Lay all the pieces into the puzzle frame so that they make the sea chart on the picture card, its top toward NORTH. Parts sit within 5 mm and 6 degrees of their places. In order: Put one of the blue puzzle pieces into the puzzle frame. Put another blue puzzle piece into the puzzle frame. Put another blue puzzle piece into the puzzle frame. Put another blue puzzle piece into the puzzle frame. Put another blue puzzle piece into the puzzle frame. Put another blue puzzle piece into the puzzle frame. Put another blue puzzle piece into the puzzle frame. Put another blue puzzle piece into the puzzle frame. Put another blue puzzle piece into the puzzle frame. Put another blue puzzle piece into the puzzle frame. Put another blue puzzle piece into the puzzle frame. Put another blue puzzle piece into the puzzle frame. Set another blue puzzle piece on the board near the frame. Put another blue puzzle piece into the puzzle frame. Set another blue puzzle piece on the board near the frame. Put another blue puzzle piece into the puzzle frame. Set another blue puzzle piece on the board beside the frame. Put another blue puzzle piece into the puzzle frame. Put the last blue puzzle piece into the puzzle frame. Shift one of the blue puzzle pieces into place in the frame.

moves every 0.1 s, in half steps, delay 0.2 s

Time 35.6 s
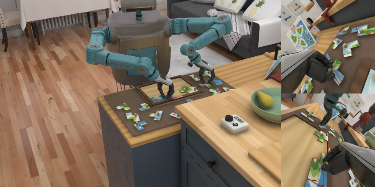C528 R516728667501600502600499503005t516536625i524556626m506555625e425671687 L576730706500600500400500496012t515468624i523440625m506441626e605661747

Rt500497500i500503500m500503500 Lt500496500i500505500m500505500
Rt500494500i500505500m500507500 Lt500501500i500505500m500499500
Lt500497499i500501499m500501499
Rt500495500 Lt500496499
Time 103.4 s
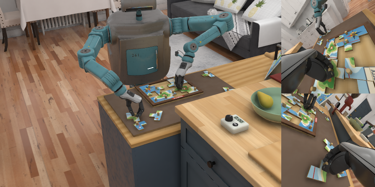C528 R475730628500600500599500486007t515536625i523557626m506558626e413677688 L537728693497600500547501589007t515464624i524442625m506443625e608659754

Rt501505498i500499499m500498498 Lt500507500m500493500
Lt500507500m500496500
Rt500504499 Lt501506500
Ri499498499 L500500500t501504501
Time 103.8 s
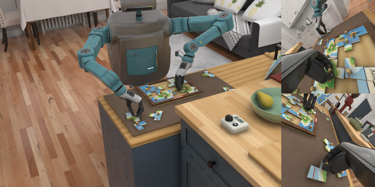C528 R475730628500600500599500486005t515536625i524556625m506557626e413677688 L537728693497600500546501589016t515468624i524438625m506437625e608659754

R500492500 L500492500t501501501
R500482500 L500480500t500497500
R500468500 L500470500t500496499i499501499m500502499
R502460502 L502468500t500496499
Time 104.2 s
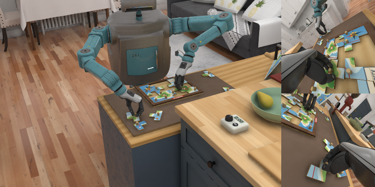C528 R475729628500600500599500486005t515537625i524556625m506557625e413677688 L537727693497600500547501588022t515473625i524437625m506436625e608659754

R511458513502498500500 L516476497500498500500t500499500i500499500m500501500
R526464528 L537486495
R550478554500494500500 L569494489500494498500
R570488578500492500500e488484501 L597498486500492498500
